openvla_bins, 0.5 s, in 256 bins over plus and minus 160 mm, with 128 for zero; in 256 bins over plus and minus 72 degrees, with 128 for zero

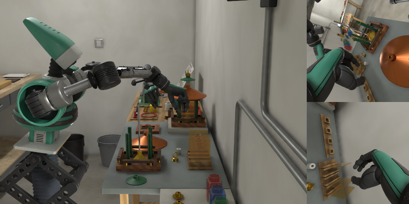R 136 38 1818, 33 93 -18, 80 -17 58, 19, tips 15 30 125, 24 64 126, 7 64 125, -10 40 66, -21 39 60. L 12 19 2047, 42 91 -1, 25 -10 96, 18, tips 15 -24 124, 15 -70 126, 6 -43 74, -10 -40 66, -21 -39 59. Base. Camera 700, -1 -97 -23

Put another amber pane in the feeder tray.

164 115 118 126 94 121 50 128 128 128 128 128 128 128 128 128 128 128 128 128 128 128 128 128 128 128 128 128 48 128 128 128 128 128 128 128 128 128 128 128 128 128 128 128 128 128 128
